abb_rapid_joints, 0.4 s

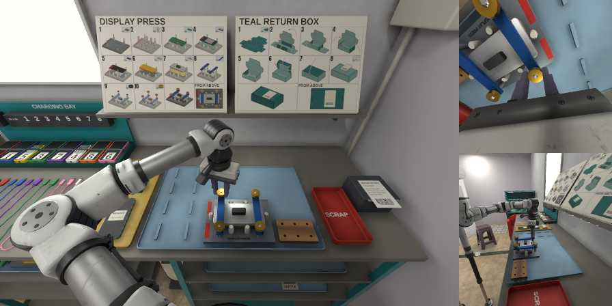R joints -63 92 81 118 84 97 142, 662 29 82, -1 0 -100, 31 95 0, 27. Torso joints 640. Base. Head 0 38. Camera 256 0 564, 79 0 -62, 0 -100 0
MoveAbsJ [-63.0,92.0,81.0,118.3,83.5,97.1,142.0], vmax, fine, tool0;
g_MoveTo 27.1;
Set_torso [639.9];
Set_base [0.0,0.0,0.0];
Set_head [0.0,38.1];

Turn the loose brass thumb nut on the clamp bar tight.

MoveAbsJ [-63.3,92.2,80.9,118.5,83.6,96.5,138.4], vmax, fine, tool0;
g_MoveTo 40.2;
Set_base [-0.1,0.1,0.0];
